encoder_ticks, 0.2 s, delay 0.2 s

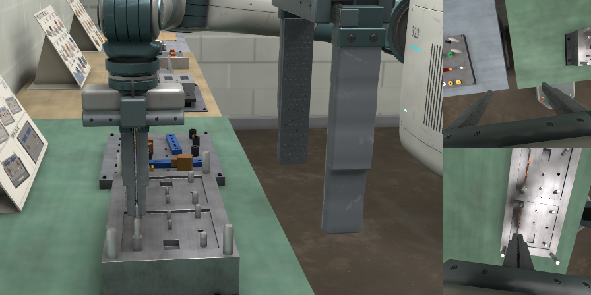R joints 96 2 -90 83 -85 91 -8, 581 112 100, 0 0 -100, -100 1 0, 2. L joints 126 76 -95 108 -72 116 -145, 446 504 278, 0 0 -100, 0 -100 0, 128. Torso joints 664. Base. Camera 570 937 435, -12 -95 -29, -99 12 1
3136,2067,1029,2997,1086,3085,1962,2,3479,2917,969,3274,1230,3364,400,128,664,0,0,2048

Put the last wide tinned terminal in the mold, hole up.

3132,2068,1026,3001,1083,3082,1963,0,3479,2917,969,3273,1230,3364,400,128,664,0,0,2048
